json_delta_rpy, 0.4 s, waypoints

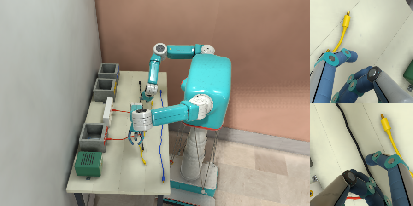R 408 -53 105, 29 -46 -84, -36 76 -54, 0, tips 0 24 80, 17 0 123, 0 -6 96, -17 0 123. L 364 349 106, -12 53 -84, -18 82 54, 0, tips 0 -23 80, 17 0 123, 0 6 96, -17 0 123. Base. Camera 59 1332 1373, 15 -72 -67, -97 -23 3

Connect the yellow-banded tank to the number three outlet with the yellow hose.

{"right": {"position": {"x": -29.6, "y": -16.1, "z": -16.1}, "rotation": {"roll": -1.4, "pitch": 1.8, "yaw": -14.6}, "thumb": {"thumb_x": 0.0, "thumb_y": 0.2, "thumb_z": 5.6}, "index": {"index_x": 0.4, "index_y": 0.0, "index_z": 0.1}, "middle": {"middle_x": 0.0, "middle_y": -8.2, "middle_z": -12.6}, "ring": {"ring_x": -0.5, "ring_y": 0.0, "ring_z": 0.0}}, "left": {"position": {"x": -26.4, "y": 8.8, "z": -15.2}, "rotation": {"roll": 0.3, "pitch": 0.2, "yaw": 17.2}, "thumb": {"thumb_x": 0.0, "thumb_y": 0.0, "thumb_z": 5.5}, "index": {"index_x": -0.1, "index_y": 0.0, "index_z": 0.0}, "middle": {"middle_x": 0.0, "middle_y": 7.5, "middle_z": -12.8}, "ring": {"ring_x": -0.3, "ring_y": 0.0, "ring_z": -0.2}}, "base": {"forward": 0.2, "left": 0.0, "turn_left": 0.0}}
